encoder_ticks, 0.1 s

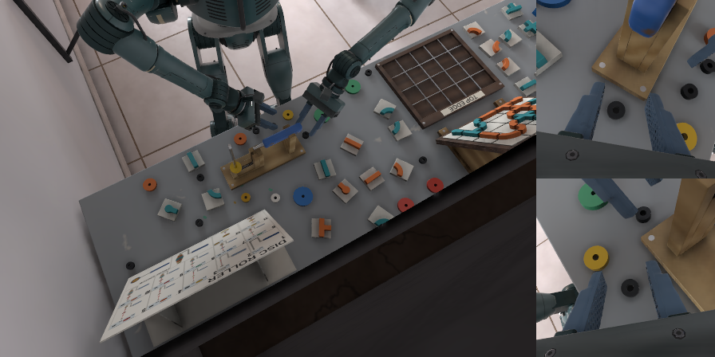R joints 123 13 -146 120 -63 -8 -11, 382 33 54, 12 69 -71, 99 -17 0, 42. L joints 84 65 -102 126 -113 33 15, 430 126 54, 40 -59 -70, -82 -57 1, 43. Torso joints 296. Base. Camera 897 -70 981, -34 5 -94, 21 98 -2
3442,2198,390,3410,1332,1954,1924,42,3002,2783,883,3485,761,2418,2215,43,296,0,0,2048

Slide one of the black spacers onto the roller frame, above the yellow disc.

3434,2175,372,3405,1345,1926,1914,42,3001,2783,883,3485,761,2418,2215,43,296,0,0,2048
